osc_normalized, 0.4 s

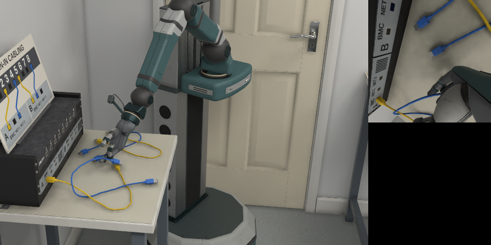R 78 -715 77, 15 -99 -4, -15 1 -99, 30, tips 15 17 124, 15 80 125, 6 44 74. Base. Camera 1160 -1859 949, -50 74 -44, 83 56 1

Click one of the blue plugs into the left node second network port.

[-0.106, -0.160, -0.098, 0.289, 0.000, -0.035, 0.41, 0.000, 0.000, 0.000, 0.000, -0.012, 0.000, 0.000, 0.000, 0.000, 0.000, 0.000, 0.000]
